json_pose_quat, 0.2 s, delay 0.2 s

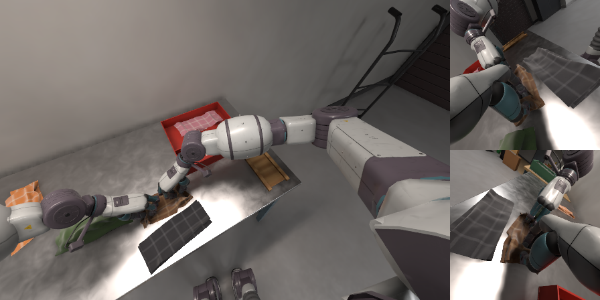R 454 110 19, -1 1 -100, -25 97 1, 10, tips 23 49 147, 30 76 151, 6 84 152. L 397 241 20, 0 -3 -100, -25 97 -3, 10, tips 23 -50 148, 30 -75 151, 6 -84 152. Base. Head -14 54. Camera 164 -18 672, 56 -14 -81, -25 -97 0
{"right": {"position": [0.454, 0.110, 0.019], "rotation": [0.003, 0.128, -0.992, -0.004], "gripper": 0.010, "thumb": [0.023, 0.049, 0.147], "index": [0.030, 0.076, 0.151], "middle": [0.006, 0.084, 0.152]}, "left": {"position": [0.397, 0.241, 0.020], "rotation": [0.001, 0.128, -0.992, 0.014], "gripper": 0.010, "thumb": [0.023, -0.050, 0.148], "index": [0.030, -0.075, 0.151], "middle": [0.006, -0.084, 0.152]}, "base": [0.000, 0.000, 0.000], "head": [-0.250, 0.951]}

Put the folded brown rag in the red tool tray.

{"right": {"position": [0.454, 0.115, 0.019], "rotation": [0.004, 0.128, -0.992, -0.009], "gripper": 0.006, "thumb": [0.023, 0.047, 0.150], "index": [0.030, 0.073, 0.152], "middle": [0.006, 0.077, 0.153]}, "left": {"position": [0.397, 0.236, 0.021], "rotation": [0.001, 0.128, -0.992, 0.016], "gripper": 0.007, "thumb": [0.023, -0.047, 0.151], "index": [0.030, -0.074, 0.153], "middle": [0.006, -0.078, 0.153]}, "head": [-0.248, 0.951]}
